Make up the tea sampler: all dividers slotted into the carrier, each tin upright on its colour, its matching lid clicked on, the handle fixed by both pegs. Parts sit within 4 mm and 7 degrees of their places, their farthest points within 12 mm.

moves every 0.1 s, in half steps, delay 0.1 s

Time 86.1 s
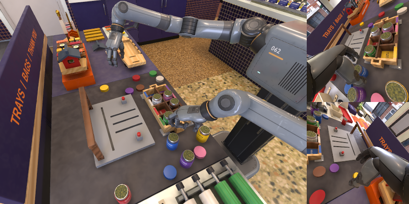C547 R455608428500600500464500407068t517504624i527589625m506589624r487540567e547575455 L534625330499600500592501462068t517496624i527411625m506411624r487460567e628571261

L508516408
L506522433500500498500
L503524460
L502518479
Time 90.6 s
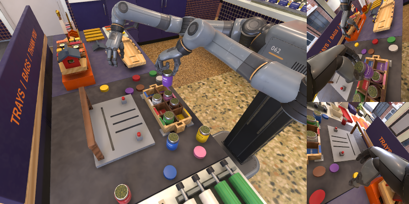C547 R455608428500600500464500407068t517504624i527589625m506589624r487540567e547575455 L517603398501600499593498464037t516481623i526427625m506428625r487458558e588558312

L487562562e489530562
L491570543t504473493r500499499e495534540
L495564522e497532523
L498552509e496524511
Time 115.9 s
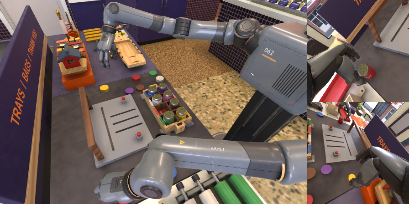C547 R446608424500600500464500407068t517504624i527589625m506589624r487540567e538575451 L477630280500600500600500499068t516496624i527411625m506411625r487460566e590568281

L500530500
L498536502t500495500m500505500
L500532500t500496500i500504500m500505500
L500518502t500496500i500504500m500505500
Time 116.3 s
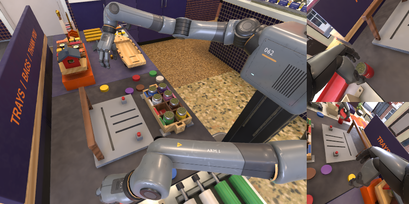C547 R446608424500600500464500407068t517504624i527589625m506589624r487540567e538575451 L477636280501600500600499499059t516491624i527415625m506416625r487460566e589572283

Lt500496500i500504500m500505500
Lt500496500i500504500m500505500
Lt500496500i500505500m500505500
Lt500496500i500505500m500505500
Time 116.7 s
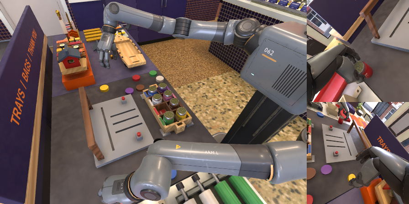C547 R446608424500600500464500407068t517504624i527589625m506589624r487540567e538575451 L477638281501600500600499499047t517486624i526421625m506423625r487460566e589572283

Lt500496500i499505500m500505500
Lt500496500i499506500m500505500
Lt500501500i499506500m500501500
Lt501495499i500503499m500503499
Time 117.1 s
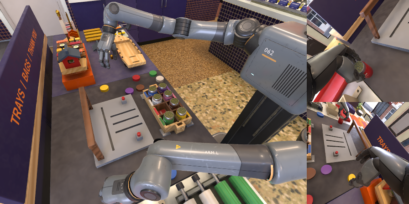C547 R446608424500600500464500407068t517504624i527589625m506589624r487540567e538575451 L477638281501600500600499499042t516485624i526426625m506427625r487460566e589572283

Lt501492499r500500499
L500496500t501490499i500502499m500504499r500499498
L500478502
L505454511i500504500r500500498
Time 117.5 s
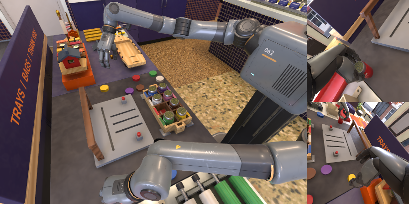C547 R446608424500600500464500407068t517504624i527589625m506589624r487540567e538575451 L477637281501600500600499499039t517483623i526426624m506427625r487459565e589571283

L514436536500502500500t500492499m500504499r500500498e516452472
L526430560t500490499i500505500m500505499r500500498e522442469
L534440579500508500500t501489498i500506499m500506498e521448473
L536456588500514500500t501488498i500507499m500507498r500500498
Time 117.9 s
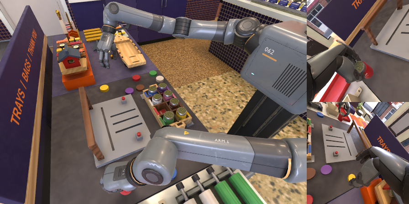C547 R446608424500600500464500407068t517504624i527589625m506589624r487540567e538575451 L481623292501600499600499497039t516483623i526427625m506428625r487459563e593560277

L537466592502514500500t501486498m500508498
L539474594502512498500t501485498i499507499
L540478598500512500500
L540482598500512500500t502484497i499509498m500508497r500499499e501476504
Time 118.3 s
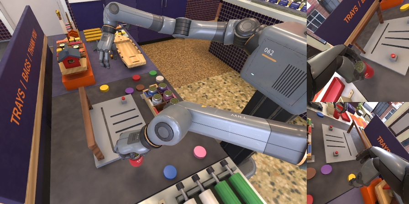C547 R446608424500600500464500407068t517504624i527589625m506589624r487540567e538575451 L489617310501600499599499488037t516482623i526427625m506429625r487459561e596555274

L540484598502512500500t502483497i499510498
L540484598502512500500
L540484596500510498500t502481496i499511497m500508497r500500499
L540484596500510498500t503480496
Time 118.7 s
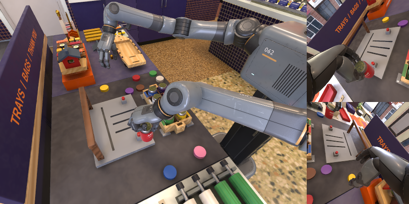C547 R446608424500600500464500407068t517504624i527589625m506589624r487540567e538575451 L497613332501600500598499479037t516481623i526427625m506430624r487458560e595551276

L540486596500512500500t503479495i499512497m500509497r500500498e485486524
L541488600502512500500t503478495e485484526
L540496598502514500500t503477495i499513498m500510497r500499499e482490529
L540502596500514500500t503476494i499513497r500499499
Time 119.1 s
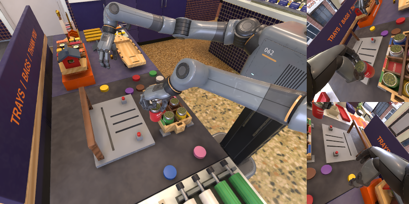C547 R446608424500600500464500407068t517504624i527589625m506589624r487540567e538575451 L506611353501600500596499471036t516481623i526427625m506430624r487458558e591548282

L535518584500510500500
L530532571502506500500t503474494i499515497m500512496
L520540545
L511538520
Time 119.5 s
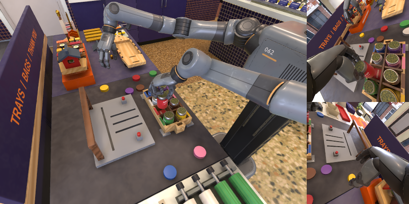C547 R446608424500600500464500407068t517504624i527589625m506589624r487540567e538575451 L513617371501600500594499465036t516481623i526427625m506430625r486457558e587551288

L504526507
L503514503
hold
hold
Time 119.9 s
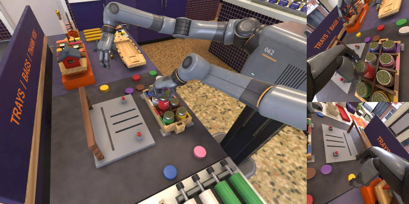C547 R446608424500600500464500407068t517504624i527589625m506589624r487540567e538575451 L514621372501600500594499465036t516481623i526427625m506429625r486457558e586554289

hold
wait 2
L500500500
L500500498498500502500
L499504494495500507500
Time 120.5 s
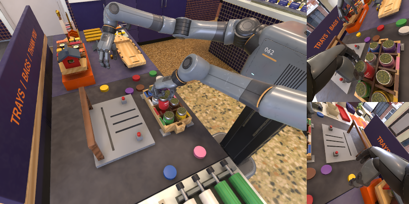C547 R446608424500600500464500407068t517504624i527589625m506589624r487540567e538575451 L514621372500600500594499465036t516481623i526427625m506429625r486457558e586554289

L498506490494500510500
L499504494495500507500t504474493r500500499e502494500
L500504498
L500518500
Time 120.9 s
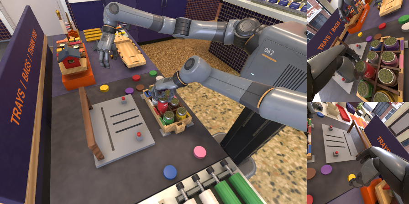C547 R446608424500600500464500407068t517504624i527589625m506589624r487540567e538575451 L513622371495600496594503465036t516480623i526426625m506429625r486457557e586554289

L502536500
L502548500
L500548498
L500538500
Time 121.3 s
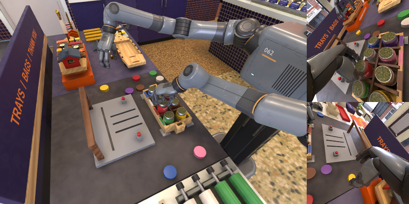C547 R446608424500600500464500407068t517504624i527589625m506589624r487540567e538575451 L513631371496600496594503465036t516480623i526426625m506429625r486457557e585560289

L500524500
L502512500
hold
hold
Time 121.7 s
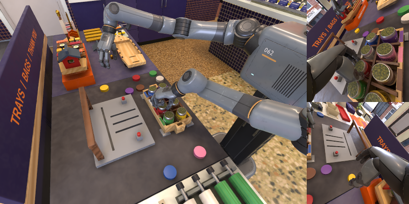C547 R446608424500600500464500407068t517504624i527589625m506589624r487540567e538575451 L513635371495600497594503465036t516480623i526426625m506429625r486457557e585562289

hold
L500504500t502487498i499508499m500506498
Lt500499500i500501500m500501500
L500506500t500501500i500499500m500499500
L500502500t500501500i500498500m500498500
L500482500t500502500i500498500m500497500e500482502
L503462497t500502500i500498500m500497500e505470495
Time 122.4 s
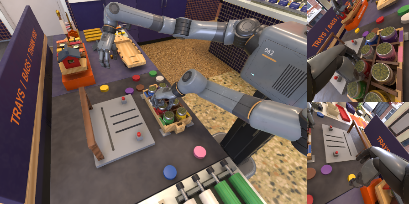C547 R446608424500600500464500407068t517504624i527589625m506589624r487540567e538575451 L513634371496600496594503465041t516483624i526424625m506427625r486457557e585561289

L518452480t501508500i501493500m500491500r500501504e518466471
L534458458500502500500t501512500i501488500m500486500r500502506e531466454
L544476441500514500500t501514500i501487500m500484500r500502507
L550496431502528498500t500509500r500501505
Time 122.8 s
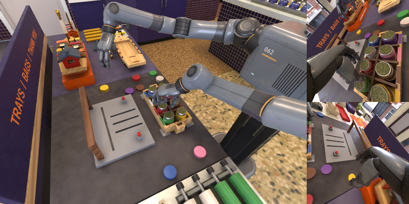C547 R446608424500600500464500407068t517504624i527589625m506589624r487540567e538575451 L520625363495600497592503461064t517494624i527413625m506414625r487459562e592554280

L556510422501534496500r500500504
L563516414501534494500
L566522412499532494500r500500502e580474437
L567526413499532496500e576470453
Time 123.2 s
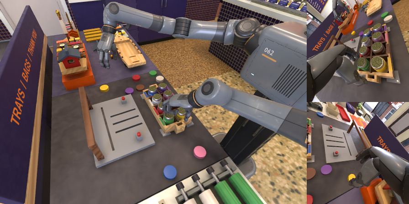C547 R446608424500600500464500407068t517504624i527589625m506589624r487540567e538575451 L533628345497600498579501439073t517498624i528409625m506409625r487459566e608551265

L563530416501534496500e570468464
L560534419501534496500e560468476
L553540427499526496500
L545544437499518496500
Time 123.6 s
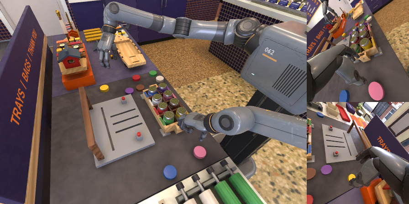C547 R446608424500600500464500407068t517504624i527589625m506589624r487540567e538575451 L545634330499600500565501424073t517498624i528409625m506409625r487460567e622545258

R500500500 L533544456499510496500
L519538473
L510528488
L505516495
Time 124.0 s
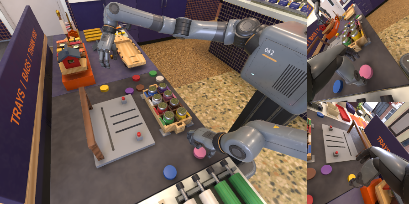C547 R446608424500600500464500407068t517504624i527589625m506589624r487540567e538575451 L552644321500600500560499420073t517498624i528409625m506409625r487460567e626548256

L502506498
hold
hold
hold
hold
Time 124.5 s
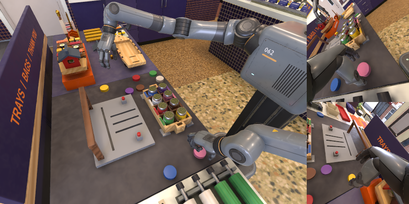C547 R446608424500600500464500407068t517504624i527589625m506589624r487540567e538575451 L552644321501600499560499420073t517498624i528409625m506409625r487460567e625549256

L502514502t500495500i500502500m500505500
L502528502502500502500
L502534500t500495500m500505500
L500530500t500496500i500502500m500505500
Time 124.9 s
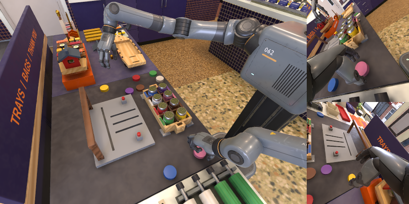C547 R446608424500600500464500407068t517504624i527589625m506589624r487540567e538575451 L552650321500600500560500420065t517493624i527411625m506414625r487460567e624552255

L500516500t500496500i500502500m500505500e492506502
L500504500t500496500m500505500e495498503
Lt500496500i500503500m500505500
Lt500496500m500505500
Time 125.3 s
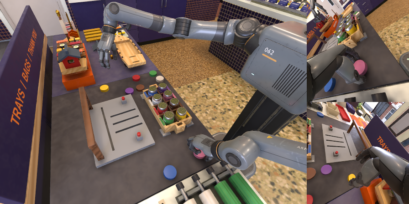C547 R446608424500600500464500407068t517504624i527589625m506589624r487540567e538575451 L552651321500600500560500420057t517490624i527413625m506419625r487460567e623552256

Lt500496500m500506500
Lt500496500i500503500m500505500
Lt500496500m500506500
Lt500496500m500506500
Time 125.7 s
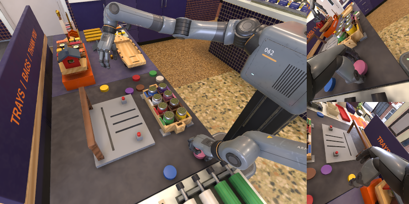C547 R446608424500600500464500407068t517504624i527589625m506589624r487540567e538575451 L552651321500600500560500420051t517488624i527416625m506425625r487460567e623552256

Lt500495500i500503500m500506500
Lt500501500i500504500m500500499
hold
L502502500i500505499
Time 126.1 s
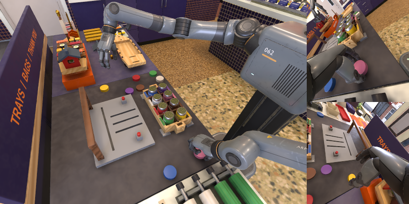C547 R446608424500600500464500407068t517504624i527589625m506589624r487540567e538575451 L552651321500600500560500420049t517488624i527420625m506425624r487460567e623552256

Li500505499
Li500505500
Li500505500
hold
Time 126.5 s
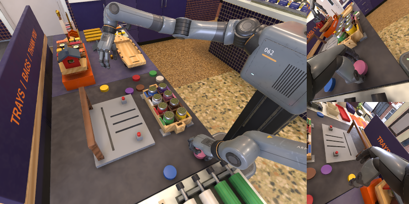C547 R446608424500600500464500407068t517504624i527589625m506589624r487540567e538575451 L552651321500600500560500420047t516489624i526424625m506425624r487460567e623552256

Lt501491499m500503499
Lt502473496i499511498m500511497r500500498
Lt504458488i499519495m500518494r500500497
L500498500t504455486i498522494m500520493
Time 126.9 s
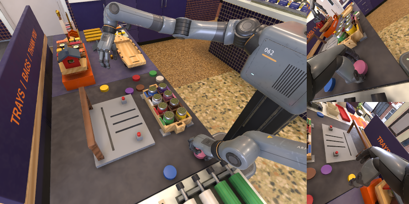C547 R446608424500600500464500407068t517504624i527589625m506589624r487540567e538575451 L552651321500600500560500420042t516485623i526425625m506427624r487460565e623552255

L498478502t505455484i498525493m500522492r500500497
L495454507r500500497
L489434525t506458486i498524493m500521493
L483424545500498500500t505466491i498520495m500517495r500500497
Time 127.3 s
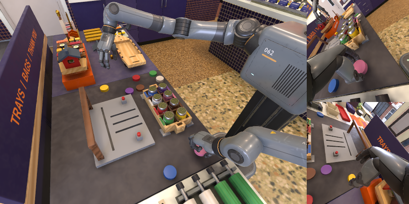C547 R446608424500600500464500407068t517504624i527589625m506589624r487540567e538575451 L551643323500600500560500420041t515484623i526425625m506427624r487460562e625548256

L477428564500490500500t505468492i498519496m500516495
L470440576500482498500r500500497e460480523
L465450584500478500500r500499497e449490528
L464458586500476500500
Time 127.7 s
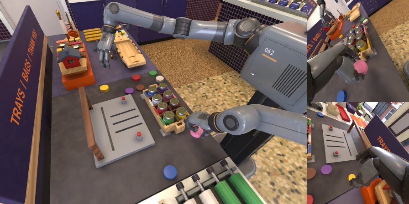C547 R446608424500600500464500407068t517504624i527589625m506589624r487540567e538575451 L545629339500600500569500427042t516485624i526425625m506427624r487459558e617544261

L465464590500476500500t504465490i498520495m500517494
L463468592500478502500t504461488i498522494m500519493r500499499
L463472592502480502500t505457485i498524493m500521492r500498499
L463474592502480500500t505455484i498525492m500522491e434500564
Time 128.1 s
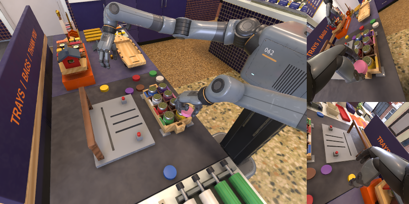C547 R446608424500600500464500407068t517504624i527589625m506589624r487540567e538575451 L535621361501600500581499441041t516484623i526426625m506427624r486457556e602546271

L463476592500480500500e436496574
L463480592500478502500e440500579
L465490592500474502500e443506586
L465500590500472502500e449512591
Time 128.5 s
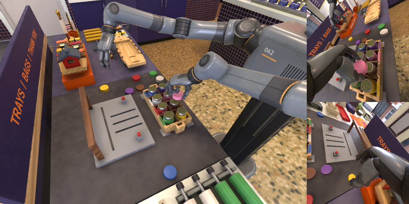C547 R446608424500600500464500407068t517504624i527589625m506589624r487540567e538575451 L527618382501600499590499457041t515485623i526426625m506428624r486457556e588546289

L468520579500482500500e459522581
L474536565e469530564
L484544538e480530541
L493540514e490526519
